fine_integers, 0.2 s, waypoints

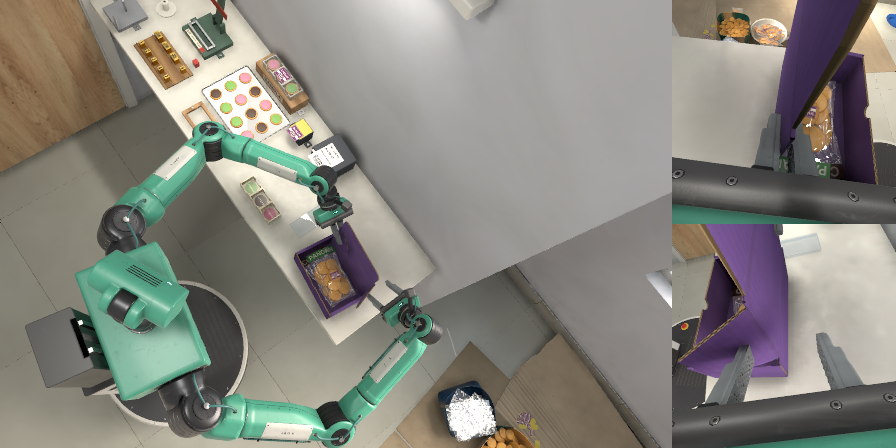R 678 -173 165, -15 75 -65, 98 18 -2, 62. L 645 25 154, 3 -77 -64, -100 -6 2, 8. Base. Camera 222 -253 1762, 25 19 -95, 89 -43 15
67816,-17282,16499,-15272,-18197,-6814,6199,64488,2498,15357,17560,-16458,8067,786,0,0,0

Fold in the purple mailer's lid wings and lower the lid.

66811,-15698,16262,-15120,-18585,-7531,6231,64210,2278,15244,17655,-16933,8672,700,-4,-4,-1
